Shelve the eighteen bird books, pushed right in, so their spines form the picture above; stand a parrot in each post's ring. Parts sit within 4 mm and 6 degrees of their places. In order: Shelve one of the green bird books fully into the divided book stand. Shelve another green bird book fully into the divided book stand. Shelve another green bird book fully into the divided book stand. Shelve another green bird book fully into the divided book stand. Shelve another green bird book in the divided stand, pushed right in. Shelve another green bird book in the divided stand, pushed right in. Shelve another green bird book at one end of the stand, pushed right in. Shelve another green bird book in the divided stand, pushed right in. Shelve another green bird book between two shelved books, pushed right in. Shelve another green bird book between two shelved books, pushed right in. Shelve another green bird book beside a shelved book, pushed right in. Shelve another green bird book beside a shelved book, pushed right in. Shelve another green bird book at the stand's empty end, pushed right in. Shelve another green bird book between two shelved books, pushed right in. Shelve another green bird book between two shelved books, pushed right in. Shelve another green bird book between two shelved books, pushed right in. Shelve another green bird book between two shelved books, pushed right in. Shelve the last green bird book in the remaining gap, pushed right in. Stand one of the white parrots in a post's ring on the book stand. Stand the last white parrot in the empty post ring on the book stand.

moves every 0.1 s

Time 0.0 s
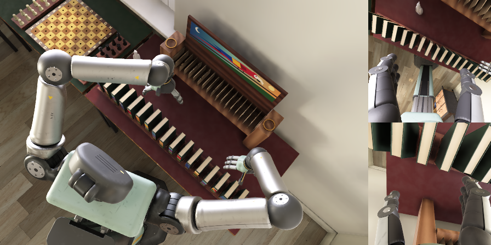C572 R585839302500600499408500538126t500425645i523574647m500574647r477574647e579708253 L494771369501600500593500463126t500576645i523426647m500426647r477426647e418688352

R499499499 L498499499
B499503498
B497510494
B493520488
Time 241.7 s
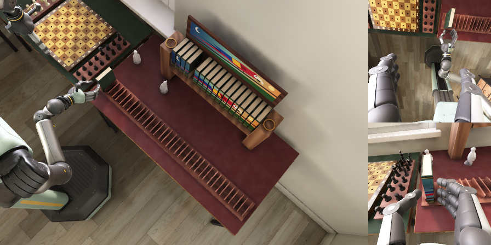C572 R400857416561542567574500433032t500474645i523524647m500524646r477524647e378838298 L363761422501600500574499433126t500576645i523426647m500426647r477426647e288686419

R518503517
R517502517500500501500
R511500511
hold
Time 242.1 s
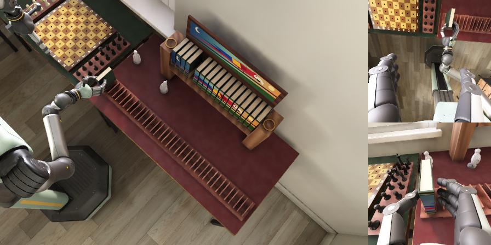C572 R407858423561543567574500433032t500474645i523524647m500524646r477524647e380837303 L363761422501600500574499433126t500576645i523426647m500426647r477426647e288686419

R500499498
hold
hold
hold
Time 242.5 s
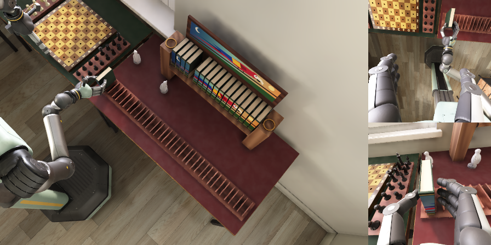C572 R407858423561542567574500433032t500474645i523524647m500524646r477524647e380837303 L363761422501600500574499433126t500576645i523426647m500426647r477426647e288686419

Rt500503500i500496500m500497500r500496500
Rt500504500i500495500m500496500r500495500
Rt500504500i500495500r500495500
Rt500504500i500495500m500496500r500495500
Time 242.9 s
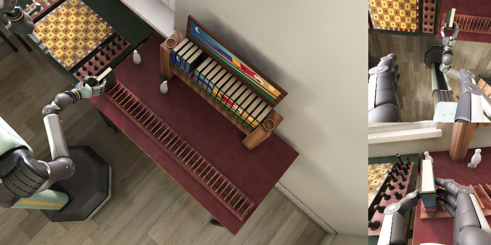C572 R407858423561542567574500433026t500477645i523520647m500520646r477520647e380837303 L363761422501600500574499433126t500576645i523426647m500426647r477426647e288686419

Rt500504500i500495500m500496500r500495500
Rt500499500i500499500m500496501r500495500
Rm500496501r500500499
Rt500502499i500498499m500501500r500498499
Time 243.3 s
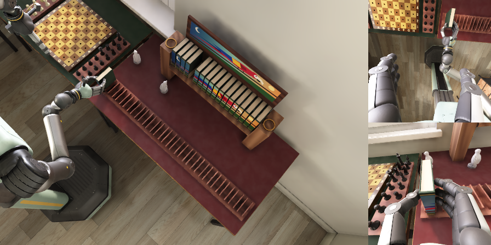C572 R407858423561542567574500433023t500476645i523517647m500517647r477517647e380837303 L363761422501600500574499433126t500576645i523426647m500426647r477426647e288686419

Rt500513496i500493498m500497498r500494498
Rt500522492i500489496m500492496r500489497
Rt500527488i500486495m500488495r500486495
Rt500525489
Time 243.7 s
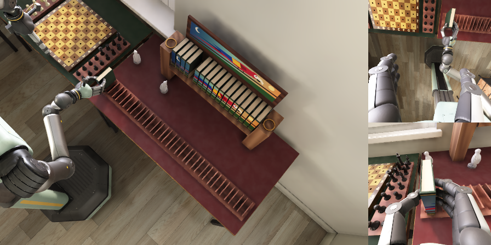C572 R407858423561542567574500433020t500479644i523516647m500517646r477516647e380837303 L363761422501600500574499433126t500576645i523426647m500426647r477426647e288686419

R500491499i500485495r500486495
R501476499e503498507
R507464498i500485494e507497508
R517461495e511498506
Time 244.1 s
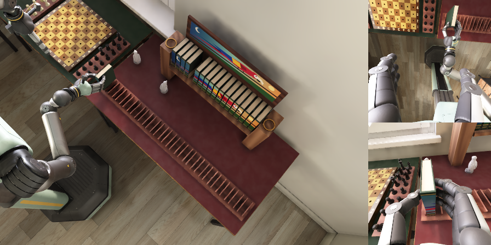C572 R408849423561543567574500433020t500479644i523516647m500516646r477516647e381836305 L363761422501600500574499433126t500576645i523426647m500426647r477426647e288686419

R529466491500500499500e517499501
R540475487e524500494
R546481485e529500489
R547483484501501499500e530499486
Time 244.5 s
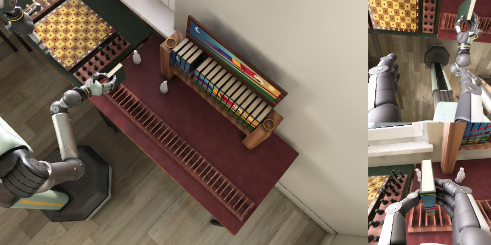C572 R424838419561543567574499433020t500479644i523516647m500516646r477516647e391836302 L363761422501600500574499433126t500576645i523426647m500426647r477426647e288686419

R546483484e530498486
R546482485e530497485
R546483485e528496483
R545483485e526495482
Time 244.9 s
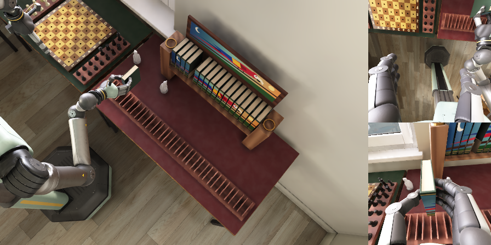C572 R444831412562542567574499432020t500479644i523516647m500516646r477516647e404835295 L363761422501600500574499433126t500576645i523426647m500426647r477426647e287686419

R547483484501501499500e524494482
R546483484
R546483484
R546483484500500499500
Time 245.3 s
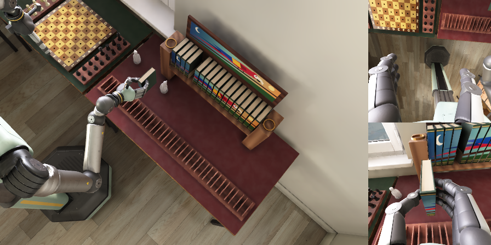C572 R468824405563542566573499431020t500479644i523516647m500516646r477516647e412833288 L363761422501600500574499433126t500576645i523426647m500426647r477426647e287686419

R544484485
R544483485501500499500e503499501
R544483485e504498506
R545483485e506497512
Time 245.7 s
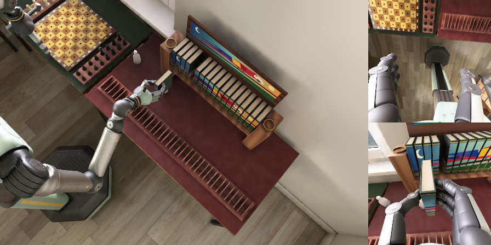C572 R488817399563541566573499431020t500479644i523516647m500516646r477516647e414832287 L363761422501600500574499433126t500576645i523426647m500426647r477426647e287686419

R542485487500500499500
R537487490
R528490497
R523492505
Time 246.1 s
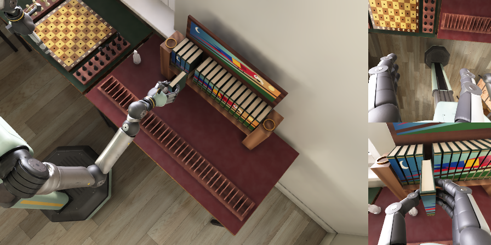C572 R504813396563541566573498431020t500479644i523516647m500516646r477516647e417830294 L363761422500600500574500433126t500576645i523426647m500426647r477426647e287686419

R517496511
R512498512
R508498510
R505497506
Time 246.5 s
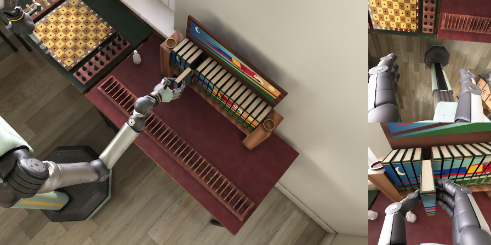C572 R509812401563541566573498431020t500479644i523516647m500516646r477516647e421827299 L363761422500600500574499433126t500576645i523426647m500426647r477426647e287686419

R502498502
hold
hold
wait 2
R498499500
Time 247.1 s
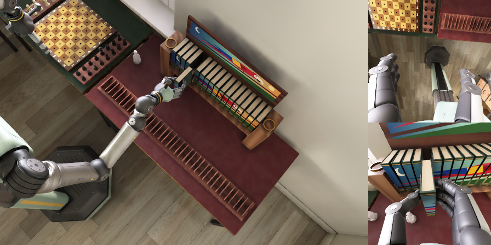C572 R510812402563541566573498431020t500479644i523516647m500516646r477516647e422827300 L363761422501600500574499433126t500576645i523426647m500426647r477426647e287686419

hold
hold
hold
R501498499500500500500
R502499498
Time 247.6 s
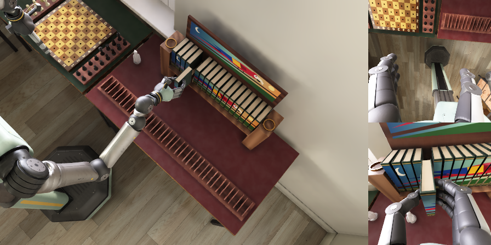C572 R510812402563541566573498431020t500479644i523516647m500516646r477516647e422827300 L363761422500600500574499433126t500576645i523426647m500426647r477426647e287686419

R502499499500501500500
R502499501e506496502
R504498505500500500500e508494505
R506498507e508493508
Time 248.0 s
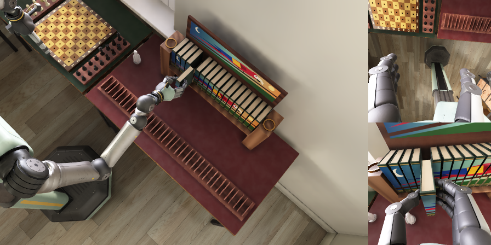C572 R511813402564541565572498431020t500479644i523516647m500516646r477516647e424825300 L363761422500600500574499433126t500576645i523426647m500426647r477426647e287686419

R504498505
hold
hold
hold
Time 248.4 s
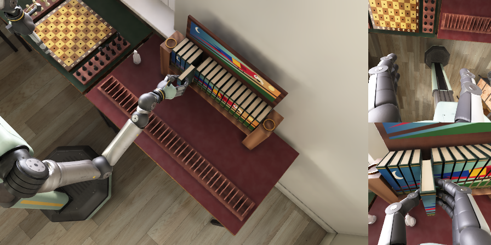C572 R513812405564541565572498431020t500479644i523516647m500516646r477516647e425824302 L363761422500600500574499433126t500576645i523426647m500426647r477426647e287686419

R507498507
R514499517
R517498521t500523490i500484493m500488495
R516500519
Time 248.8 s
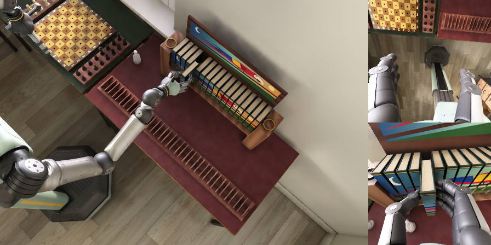C572 R517813409564541565572498431020t500479644i523516647m500516646r477516647e428820307 L363761422501600500574500433126t500576645i523426647m500426647r477426647e287686419

R511502513
R506505507
hold
R499500499
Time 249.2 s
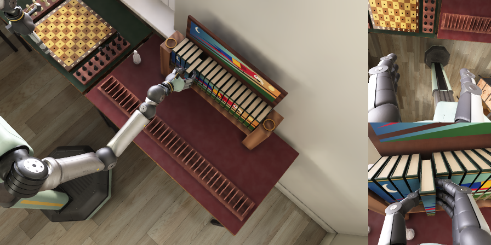C572 R522814415564541565572498431019t500479644i523516646m500516646r477516647e430818310 L363761422500600500574499433126t500576645i523426647m500426647r477426647e287686419

hold
hold
Rt500518493i500488495m500491497r500490496
Rt500506498i500496499m500497499r500496499
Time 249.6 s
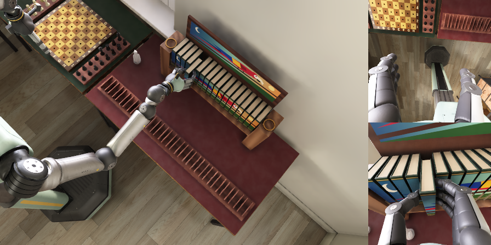C572 R522814415564541565572498431020t500479644i523516646m500516646r477516647e430818310 L363761422501600500574499433126t500576645i523426647m500426647r477426647e287686419

Rt500499500i500501500m500501500r500501500
hold
Ri500501500m500501500r500501500
Rt500499500i500501500m500501500r500501500
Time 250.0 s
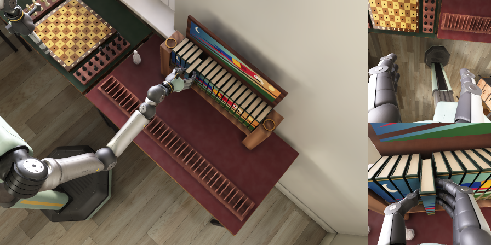C572 R522814415564541565572498431023t500477645i523518647m500518646r477518647e430818310 L363761422501600500574499433126t500576645i523426647m500426647r477426647e287686419

Rt500497500i500503500m500503500r500503500
Rt500496500i500504500m500503500r500504500
Ri500505500r500503500
Rt500499500
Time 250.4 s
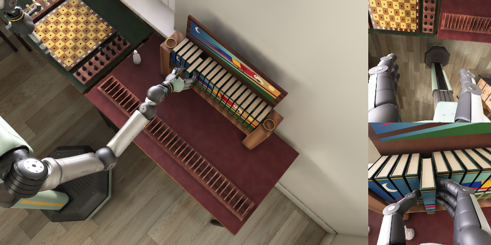C572 R522815415564541565572498431029t500474645i523521646m500521646r477521647e430818310 L363761422500600500574499433126t500576645i523426647m500426647r477426647e287686419

R498500498t500502500
R493508492i500501500
R487518486500499501500t500501500i500502500m500502500r500502500e492512484
R480528482i500501500
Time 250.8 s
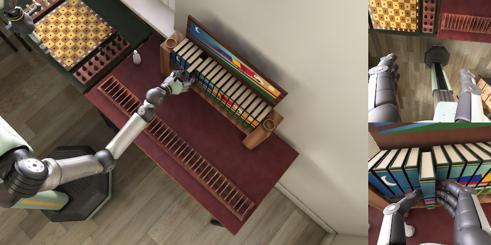C572 R520818413563541565572498431029t500475645i523523647m500521646r477522647e428821307 L363761422500600500574499433126t500576645i523426647m500426647r477426647e287686419

R477533482500499501500m500502500
R479527495500499501500
R484518509501499501500
R495509516
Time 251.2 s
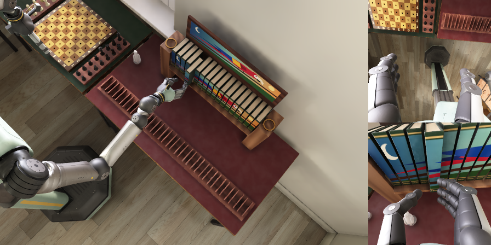C572 R511831410561542567574500432031t500475645i523524647m500523646r477524647e421827301 L363761421501600500574500433126t500576645i523426647m500426647r477426647e287686418

R507502516
R513498515
R513499514
R511499512
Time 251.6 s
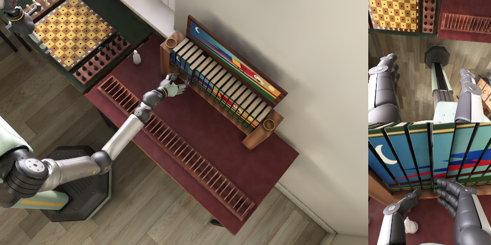C572 R515832417561542567574500432031t500475645i523524646m500523646r477524647e424823308 L363761422500600500574499433126t500576645i523426647m500426647r477426647e287686419

R509498510
R504498506
hold
R501498501500499500500
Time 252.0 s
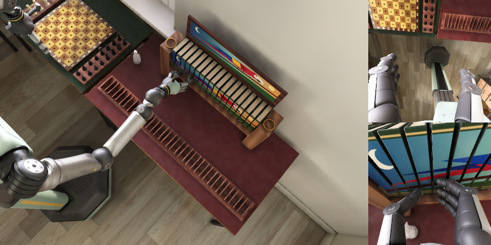C572 R517832419562542567573500432031t500475645i523523646m500524646r477524647e426821311 L363761421501600500574499433126t500576645i523426647m500426647r477426647e287686418

Ri500501501
hold
R499498500i500502501
R494498494i500502502e500502493
